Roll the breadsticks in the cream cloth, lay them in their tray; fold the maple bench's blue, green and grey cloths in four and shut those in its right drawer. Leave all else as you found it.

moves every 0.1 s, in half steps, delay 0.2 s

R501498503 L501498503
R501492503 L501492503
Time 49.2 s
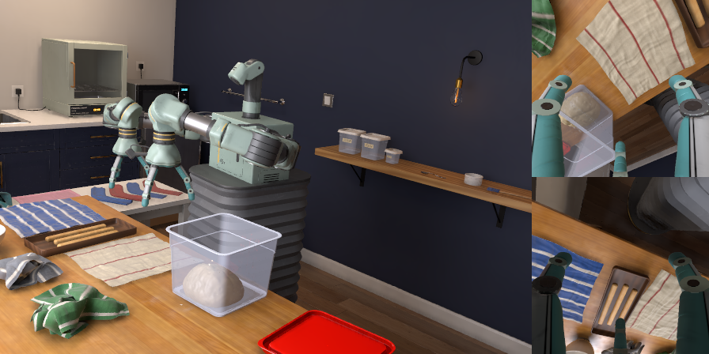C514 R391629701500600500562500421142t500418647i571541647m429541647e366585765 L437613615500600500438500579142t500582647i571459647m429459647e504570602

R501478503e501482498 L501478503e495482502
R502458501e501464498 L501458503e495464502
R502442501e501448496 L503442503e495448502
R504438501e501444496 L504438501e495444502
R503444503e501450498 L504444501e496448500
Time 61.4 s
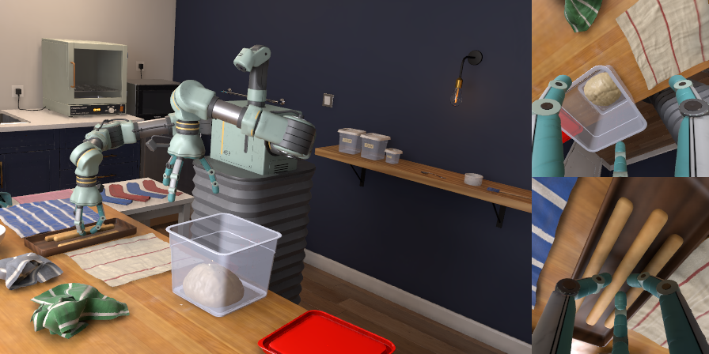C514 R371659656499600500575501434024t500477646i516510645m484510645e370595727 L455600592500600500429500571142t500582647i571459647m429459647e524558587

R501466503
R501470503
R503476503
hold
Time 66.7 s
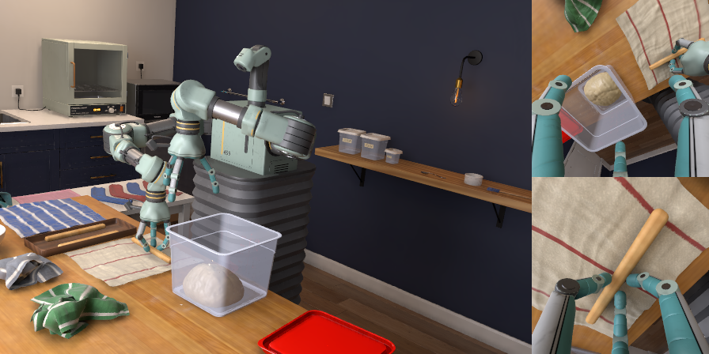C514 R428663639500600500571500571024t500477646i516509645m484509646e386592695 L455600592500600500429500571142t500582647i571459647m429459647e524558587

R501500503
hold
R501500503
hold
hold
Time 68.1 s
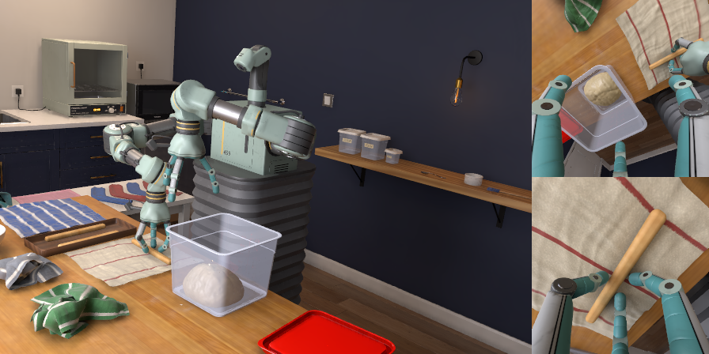C514 R428663639500600500571500571033t500472646i520512646m480512646e386592695 L455600592500600500429500571142t500582647i571459647m429459647e524558587

Ri502501501m498501501
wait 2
R499490502
R501482503
R501472503
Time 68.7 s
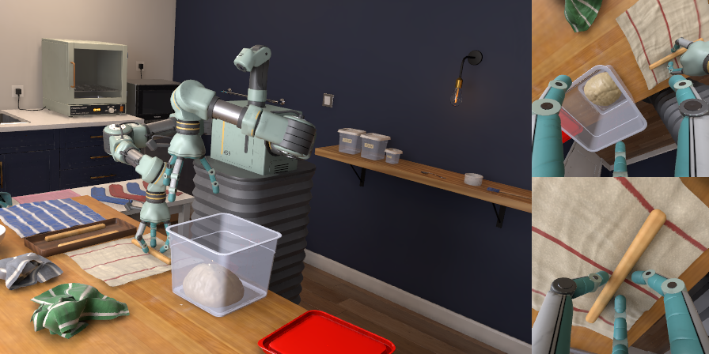C514 R428663639500600500571500571038t500473646i524514647m476514647e386592695 L455600592500600500429500571142t500582647i571459647m429459647e524558587

R500468504
R500466504
R499468504
R497472503
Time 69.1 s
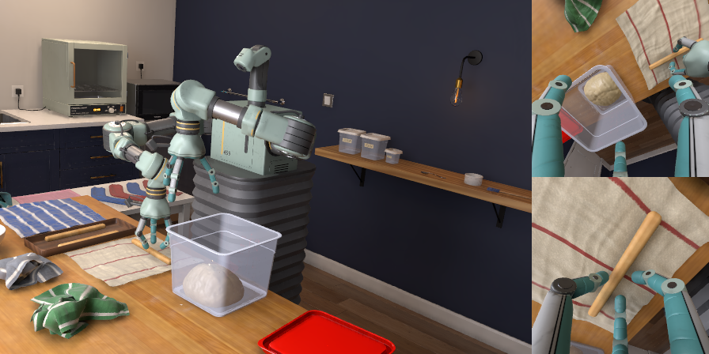C514 R428659640500600500571500570038t500473646i524514647m476514647e386589695 L455600592500600500429500571142t500582647i571459647m429459647e524558587

R492474503499504497500
R486478507500512496500
R477480508500518496500i501500500
R468482511500524494500
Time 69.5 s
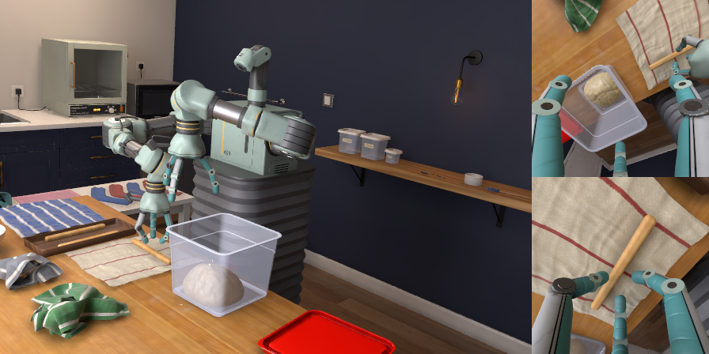C514 R427655640501600500572500569038t500473646i524514647m476514647e385587696 L456600592500600500429500571142t500582647i571459647m429459647e524558587

R461482512498528493500
R456482513499534491500
R451484515499538491500
R447484515500542489500
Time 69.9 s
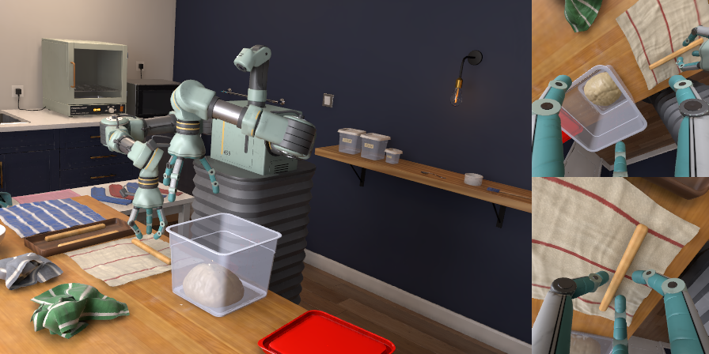C514 R421652641504600499582497558039t500473646i524514647m476514647e381587700 L455600592500600500429500571142t500582647i571459647m429459647e524558587

R445484515500544489500t500499501m499500500
R442486516501544487500
R442488516501544487500t500499500
R444490517501544487500
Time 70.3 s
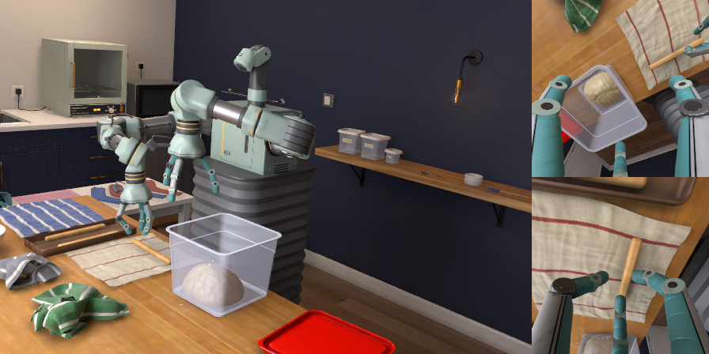C514 R413650642510599498593491537040t500472647i524514647m476514647e377588708 L455600592500600500429500571142t500582647i571459647m429459647e524558587

R447490515502542490500
R449492514502540490500
R454494514502538490500i500501500m500501500
R456496513499536491500
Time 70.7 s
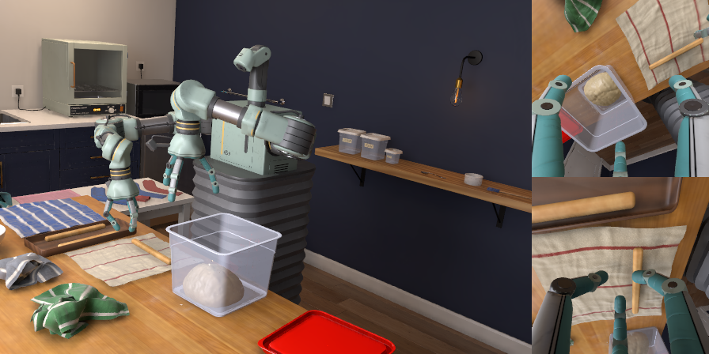C514 R404649644516599496598485514040t500471646i524514647m475514647e374590714 L455600592500600500429500571142t500582647i571459647m429459647e524558587

R459498512499536491500
R459502512497534490500
R459504512497536490500
R459506512496536490500
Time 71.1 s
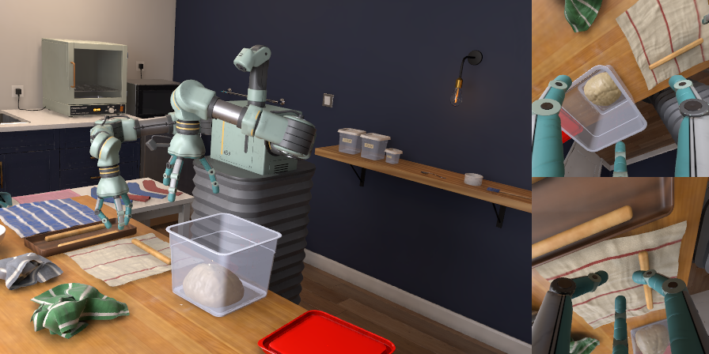C514 R397649646520598492598480494041t500471646i524515647m476515647e372592720 L455600592500600500429500571142t500582647i571459647m429459647e524558587

R459506512496536488500
R459508512496536488500
R460508510496536488500i501500500m499500500
R461510511496534488500
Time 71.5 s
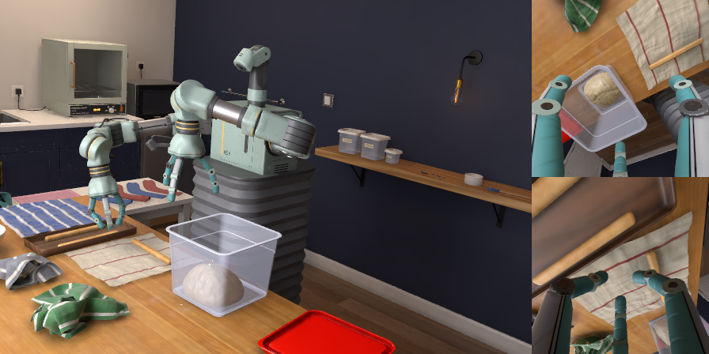C514 R390650647524596486593473475041t500471646i524515647m476515647e370595726 L455600592500600500429500571142t500582647i571459647m429459647e524558587

R461510511497534486500
R463512511497532486500
R466510510497530486500
R468512509498528488500
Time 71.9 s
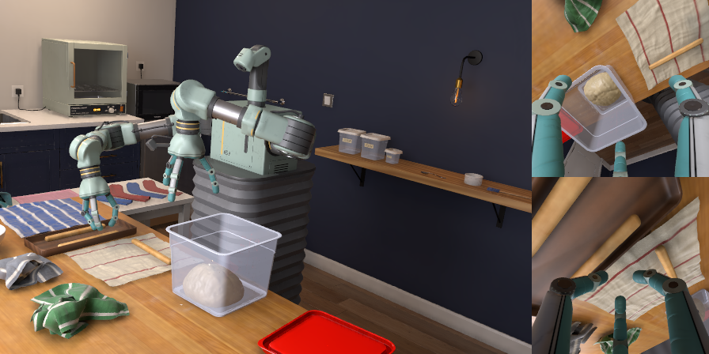C514 R384652648528594480584466459042t500471646i525515647m475515647e370599731 L455600592500600500429500571142t500582647i571459647m429459647e524558587

R471510508498526488500
R474510507498524488500
R476506507497522490500t500499500
R480506507499518491500
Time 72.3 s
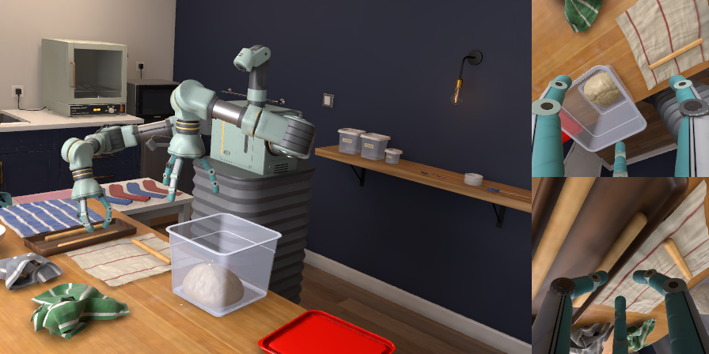C514 R379654649531592474575460447042t500471646i525515647m475515647e370602734 L455600592500600500429500571142t500582647i571459647m429459647e524558587

R485502505500514494500
R492500503500508496500
hold
hold
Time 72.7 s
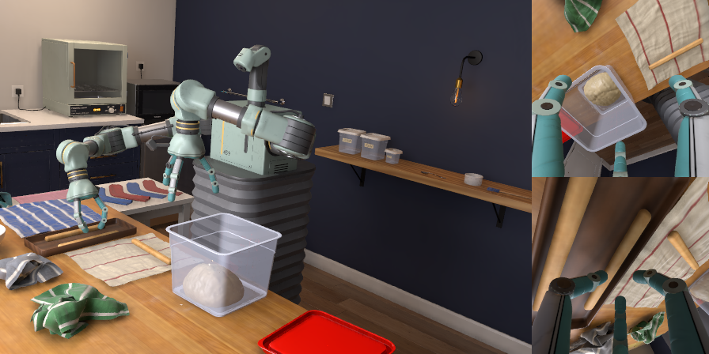C514 R375655649533590471568457441042t500471646i525515647m475515647e370603736 L455600592500600500429500571142t500582647i571459647m429459647e524558587

hold
R501502503i498499499m502499499
R501506503498500499500t500503500i498499500m502499500e505514493
R500512504t500503499i495497498m505497498
R500516504497500497500t500503500i498499500m502499500
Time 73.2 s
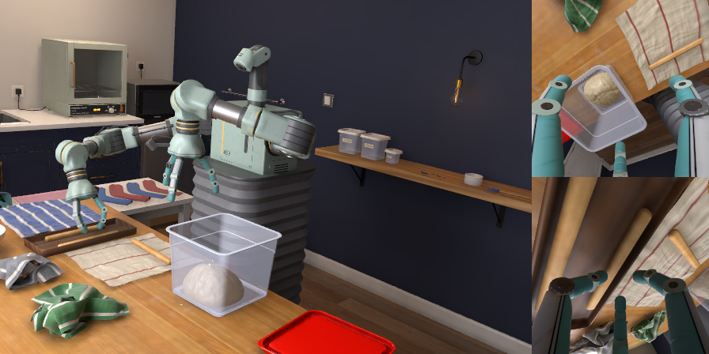C514 R375655649533590471568456441041t500471646i524514647m475514647e370604736 L455600592500600500429500571142t500582647i571459647m429459647e524558587

R500516504i497498499m503498499
R501516503t500503499i497498499m503498499
R501514503t500501500i499500500m501500500
R502512501t500503499i497498499m503498499
